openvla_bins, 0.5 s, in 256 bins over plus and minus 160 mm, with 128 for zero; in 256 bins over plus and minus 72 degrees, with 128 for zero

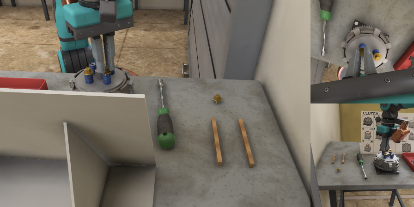R -99 -77 549, 0 79 61, -83 33 -44, 9. Camera 391, 0 -79 -61

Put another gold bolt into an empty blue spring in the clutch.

128 128 128 128 103 109 55
